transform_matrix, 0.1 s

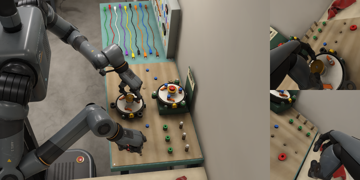R 429 -279 116, 0 0 -100, 100 1 0, 12, tips 18 26 108, 26 66 109, 6 43 75, -13 40 66. L 451 13 72, -5 -5 -100, -83 56 1, 21, tips 17 -20 108, 26 -71 109, 6 -45 64, -14 -43 57. Base. Camera 367 -922 1148, 7 67 -74, 99 -10 1
right matrix: -0.010 1.000 -0.001 0.429 1.000 0.010 -0.001 -0.279 -0.001 -0.001 -1.000 0.116; gripper: 0.012; thumb: 0.018 0.026 0.108; index: 0.026 0.066 0.109; middle: 0.006 0.043 0.075; ring: -0.013 0.040 0.066
left matrix: -0.561 -0.826 -0.051 0.451 -0.824 0.563 -0.053 0.013 0.073 0.012 -0.997 0.072; gripper: 0.021; thumb: 0.017 -0.020 0.108; index: 0.026 -0.071 0.109; middle: 0.006 -0.045 0.064; ring: -0.014 -0.043 0.057
base: 0.000 0.000 0.000

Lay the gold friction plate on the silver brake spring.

right middle: 0.006 0.044 0.074; ring: -0.013 0.041 0.066
left matrix: -0.561 -0.826 -0.051 0.451 -0.824 0.563 -0.053 0.013 0.073 0.012 -0.997 0.069; gripper: 0.006; thumb: 0.019 -0.025 0.107; index: 0.026 -0.065 0.107
